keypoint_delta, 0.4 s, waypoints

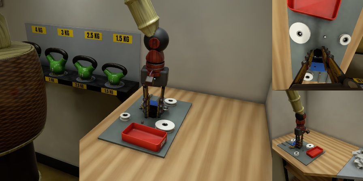R 73 421 789, 2 100 8, -97 0 24, 31. Base. Camera 1303, 1 39 92, 100 -2 0

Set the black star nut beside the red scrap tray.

R488444504476500490535501474 B500500500
